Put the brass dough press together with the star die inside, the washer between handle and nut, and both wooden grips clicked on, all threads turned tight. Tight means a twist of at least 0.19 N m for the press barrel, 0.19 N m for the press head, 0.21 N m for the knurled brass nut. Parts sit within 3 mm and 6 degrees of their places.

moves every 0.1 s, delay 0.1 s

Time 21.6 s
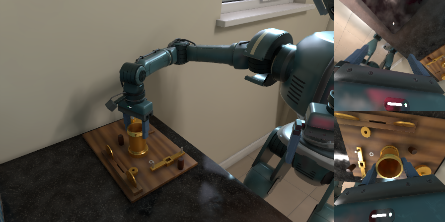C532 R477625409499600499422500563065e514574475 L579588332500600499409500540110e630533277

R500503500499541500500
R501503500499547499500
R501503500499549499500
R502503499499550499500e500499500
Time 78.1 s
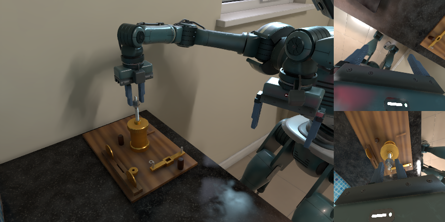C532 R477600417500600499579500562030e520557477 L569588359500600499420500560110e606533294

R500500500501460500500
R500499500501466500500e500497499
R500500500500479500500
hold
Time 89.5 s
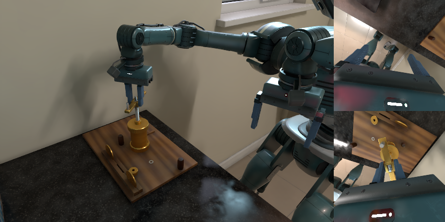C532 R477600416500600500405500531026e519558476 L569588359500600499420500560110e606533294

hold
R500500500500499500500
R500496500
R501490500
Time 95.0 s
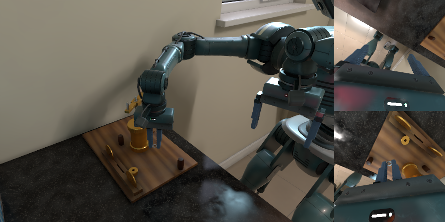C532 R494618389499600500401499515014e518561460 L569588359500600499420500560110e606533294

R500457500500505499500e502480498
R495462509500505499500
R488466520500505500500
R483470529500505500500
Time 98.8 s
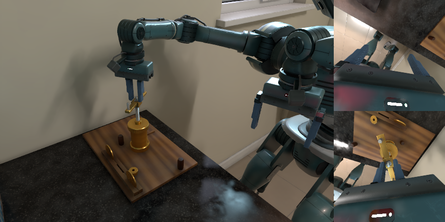C532 R477597417500600500406500533024e520553477 L569588359500600499420500560110e606533294

R500498499
R500493500
R500483500
R501475500
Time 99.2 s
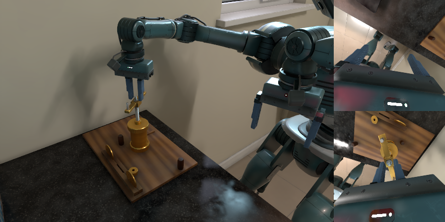C532 R477595417500600500405500532024e520553477 L569588359500600499420500560110e606533294

R501465499
R500460498500501500512e503479490
R500469490500503500500
R500486480500505500500
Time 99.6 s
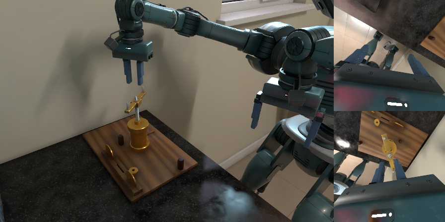C532 R477579415500600500406500534035e521545472 L569588359500600499420500560110e606533294

R498507467500507500500
R498522459500509500500
R498529456500510500500
R498530455500510500500
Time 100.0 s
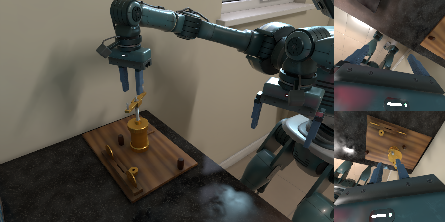C532 R477586399500600500411500546036e520547458 L569588359500600499420500560110e606533294

R498530455500510501500
R498530456500510501500
R499530461499510500500e506511458
R499531466499510500500
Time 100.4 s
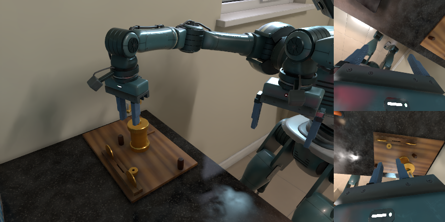C532 R476599380501600500419500559036e522553439 L569588359500600499420500560110e606533294

R498532476500510501500
R499534486500509501500
R499535499499508500500
R499536508499508500500
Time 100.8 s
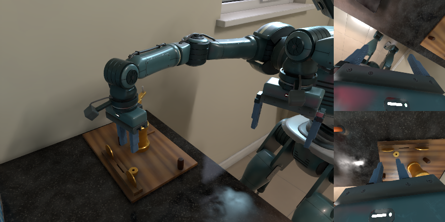C532 R476614373500600500428500570036e523560432 L569588359500600499420500560110e606533294

R499537514500509500500
R500537517500508500500e493515523
R500533517500507500500e495512522
R501528515500506500500
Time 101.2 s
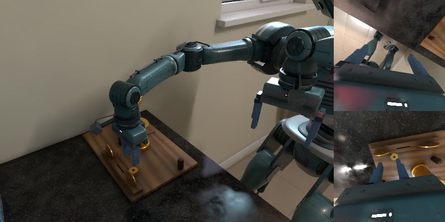C532 R476630380500600500437500578036e520567440 L569588359500600499420500560110e606533294

R501519510500504500500
R500511506500502500500
R500505502
hold
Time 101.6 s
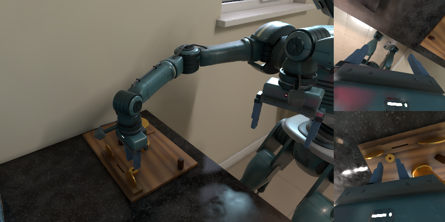C532 R476636383500600500441500580036e520570444 L569588359500600499420500560110e606533294

hold
hold
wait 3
R498506501
R497514501
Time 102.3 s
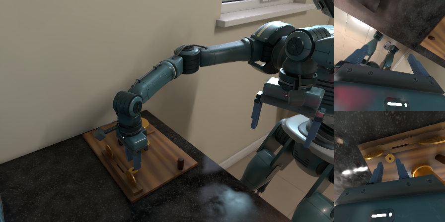C532 R476636383500600500440500580036e520571443 L569588359500600499420500560110e606533294

R498519500
R499520500
R500516500
R500510500499501501464
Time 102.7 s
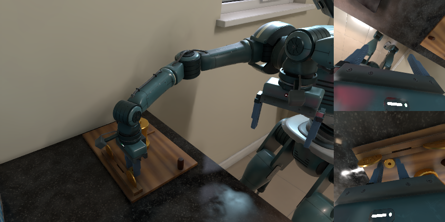C532 R475644383500600500441500580036e521575442 L569588359500600499420500560110e606533294

R500505500
R500501501500501500500
hold
R500500500500499500500
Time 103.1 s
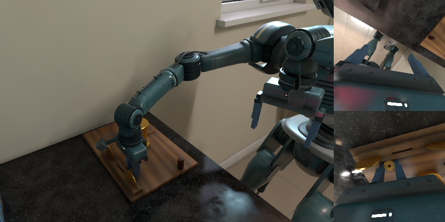C532 R476646384500600500442500581026e520576442 L569588359500600499420500560110e606533294

hold
hold
R500498500
R500496500
R499490500500499500500
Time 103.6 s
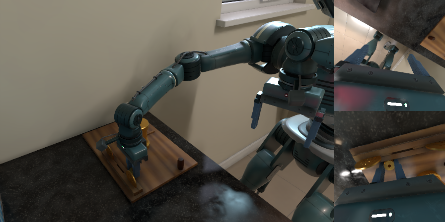C532 R476645383500600500441500581026e520575442 L569588359500600499420500560110e606533294

R500484500500496500500
R501471500500489500500
R501460500501483500500e497477503
R500452500501479500500e498473503
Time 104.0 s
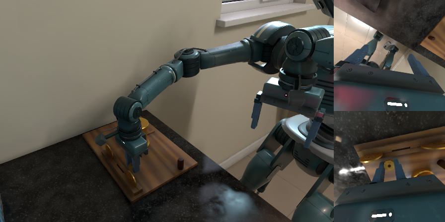C532 R476635383500600499432500573026e519569444 L569588359500600499420500560110e606533294

R500449500501477500500e500474502
R501448501500477499500e500475500
R501448501500476499500e502475499
R501450503501476500500e503476499
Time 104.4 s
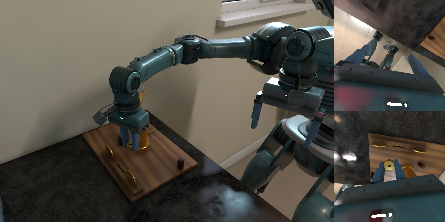C532 R476616383500600500413500549026e519561445 L569588359500600500420500560110e606533294

R501453506501476500500e503477500
R501458513501476500500
R501465522500476500500
R501471531500476499500
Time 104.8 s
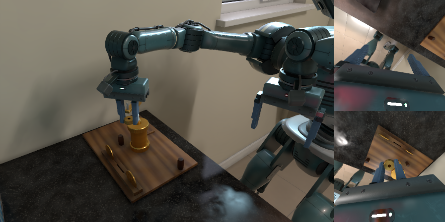C532 R476593388500600500401500510026e520549449 L569588359500600500420500560110e606533294

R502477538501476499500
R503483544501476500500
R502487548500477500500
R502496543500480499500e503500539
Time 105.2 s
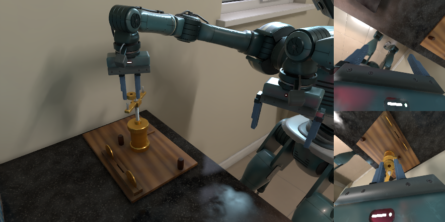C532 R476585402500600500402500478026e520547461 L569588359500600500420500560110e606533294

R502506532501484499500e504501530
R501514517501491500500e502507519
R500518505e500509509
R499513500
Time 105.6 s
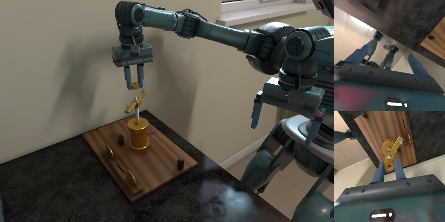C532 R477587417500600500411500455026e521549476 L569588359500600500420500560110e606533294

R500505500
R500500500
hold
hold
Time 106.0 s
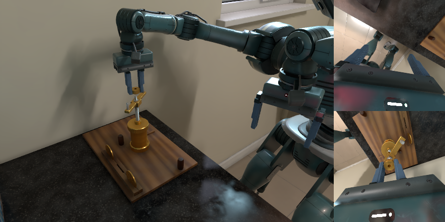C532 R477590417500600500410500456026e521550476 L569588359500600499420500560110e606533294

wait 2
R500501500
R500503499499500500500
R500505499
R500507500499500499500
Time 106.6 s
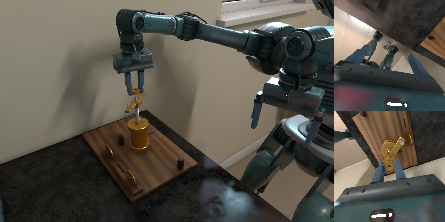C532 R477591416500600499410500456026e521551476 L569588359500600499420500560110e606533294

R500510500
R499511500
R500509500
R500505500499503500500
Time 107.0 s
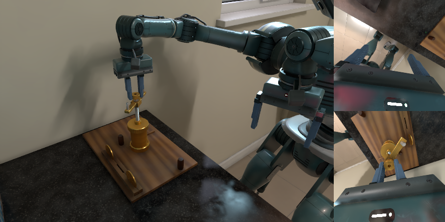C532 R477595417501600499410500456026e520553477 L569588359500600499420500560110e606533294

R500503499499517500500
R500503499500534500500
R500503499500546500500e501498501
R500502499499552500500
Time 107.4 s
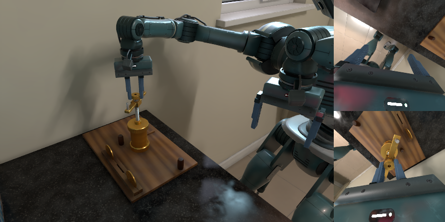C532 R477595417500600499400500499026e520552477 L569588359500600499420500560110e606533294

R500502499499554499500
R500502499499555499500e500498500
R500502499499556499500
R500502499499556499500
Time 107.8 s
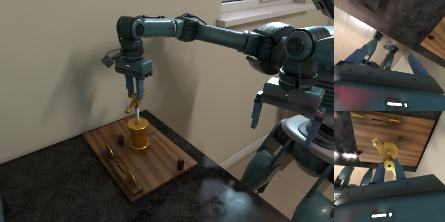C532 R477595417500600499424501565026e521552477 L569588359499600499420500560110e606533294

R500502499499555499500e501498501
R500502499499555499500
R500502499499555499500
R500502499498555499500
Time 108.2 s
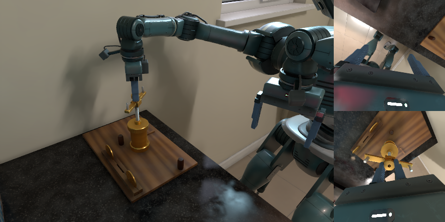C532 R477595417500600499496501600026e521551477 L569588359500600499420500560110e606533294

R500502499498556500500e501496502
R500502499498555500500
R500502499499555499500
R500502499499555499500
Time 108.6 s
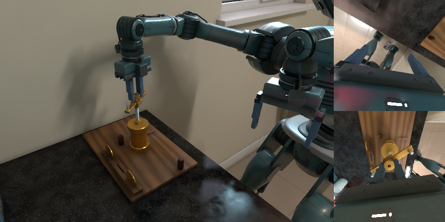C532 R477595417501600499578500563026e521550477 L569588359500600499420500560110e606533294

R500502499498555500500e501498503
R500502500499554500500
R500501500499550500500
R500501500499542500500
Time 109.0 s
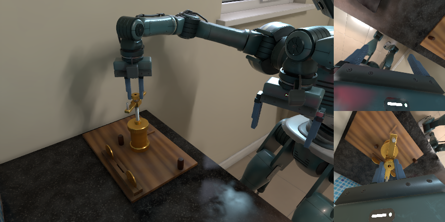C532 R477595417501600499600499497026e521549477 L569588359499600499420500560110e606533294

R500501499499524500500
R500501499499508500500
hold
hold
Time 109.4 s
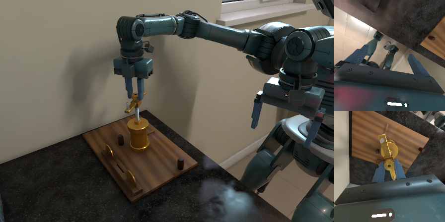C532 R477595417500600499594499467026e521549477 L569588359500600499420500560110e606533294

R500501500500499500512e501498501
R500501500500495500500e501498501
R500500499500481500500e500498499
R500499500500467500500
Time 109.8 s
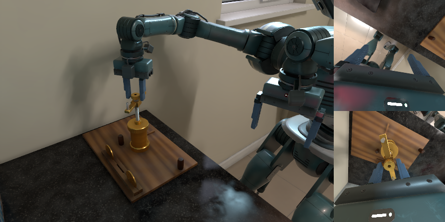C532 R477595416501600499598499479038e521548477 L569588359500600499420500560110e606533294

R500499500500456500500
R500500500500450500500
R500500500500447501500
R500500500500447501500e500501501
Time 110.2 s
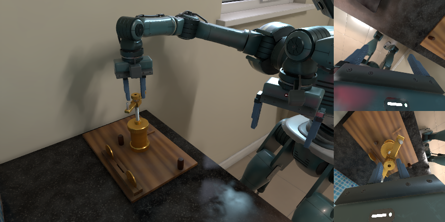C532 R477595416500600498587500549038e521550477 L569588359500600499420500560110e606533294

R500501500501447500500
R500500500501447500500
R500500500500447500500e500501500
R500500500500447501500
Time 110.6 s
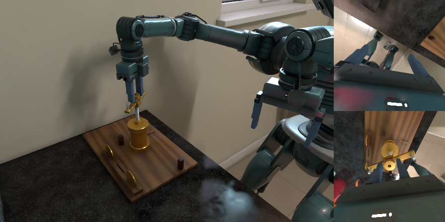C532 R477595416501600499525501597038e521551477 L569588359500600499420500560110e606533294

R500500500500447501500
R500500500501447500500
R500500500501448500500e500500499
R500500500500447501500
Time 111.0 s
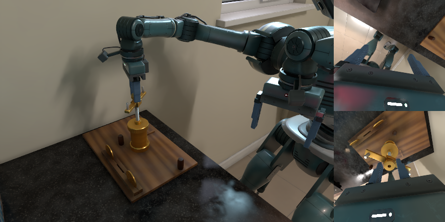C532 R477595416501600499449502586038e521551477 L569588359500600499420500560110e606533294

R500500500500446501500
R500500500501447500500
R500500500501447500500e500500499
R500500500500447501500
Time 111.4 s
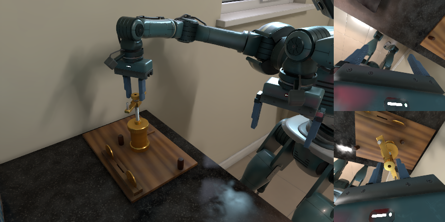C532 R477595416501600499405501532038e520553477 L569588359500600499420500560110e606533294

R500500500500447501500
R500500500500447500500e500500500
R500500500501447500500
R500500500501447501500
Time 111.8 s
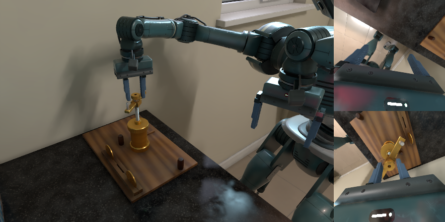C532 R477595417501600499416500445038e520553477 L569588359500600499420500560110e606533294

R500501500500447501500
R500500500500447500500e500501500
R500500500500447501500
R500500499500447501500
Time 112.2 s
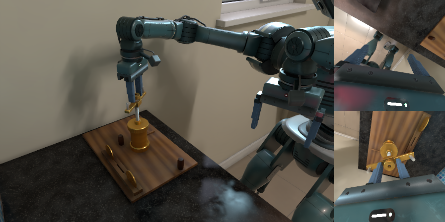C532 R477595416501600498481498402038e520554477 L569588359500600499420500560110e606533294

R500500500500447501500e499500499
R499500500501448501500
R500500500501452501500
R500500500500460500462
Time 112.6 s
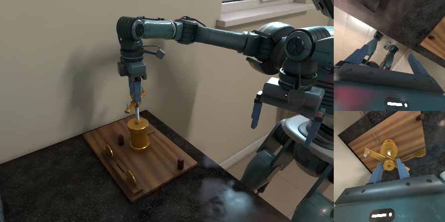C532 R477595416500600499555499417038e520555477 L569588359500600499420500560110e606533294

R500500500500476500500
R500500501500490500500
R500500500500498500500
R500500500500505500500
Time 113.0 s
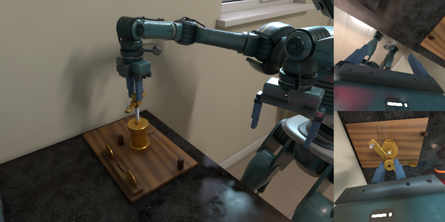C532 R477595416500600498572499431026e520555477 L569588359500600499420500560110e606533294

R501501500500519500500e500496500
R501501500500533499500
R500502500499544499500
R500502500499551499500
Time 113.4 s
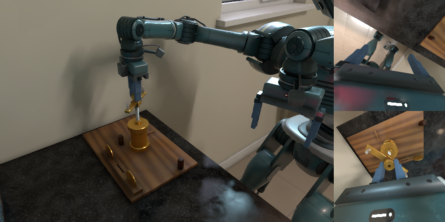C532 R477595417500600499544499410026e520554477 L569588359500600499420500560110e606533294

R501502500499553499500e500497500
R501502499499553499500
R500502499499553499500
R500502499499553499500
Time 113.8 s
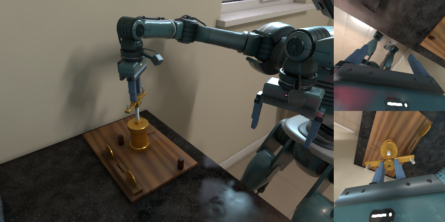C532 R477595417500600499457499410026e520553477 L569588359500600499420500560110e606533294

R501502499499554499500e500498500
R500502499498554499500
R500502499498553499500
R500502499499553500500
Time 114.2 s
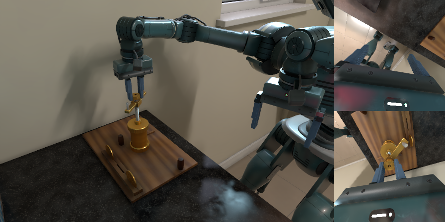C532 R477595417501600499409500459026e520553477 L569588359499600499420500560110e606533294

R500502499499553500500e501497502
R500502499499554500500
R500502499499554500500
R500502499499553499500
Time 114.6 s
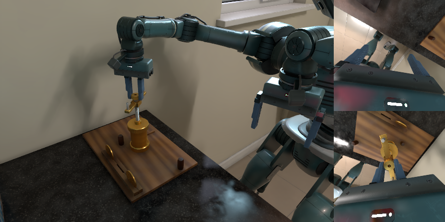C532 R477595417500600499412501547026e520552477 L569588359500600499420500560110e606533294

R500502499499553499500e501497501
R500502499499553499500
R499502499499553499500
R499502499499553499500
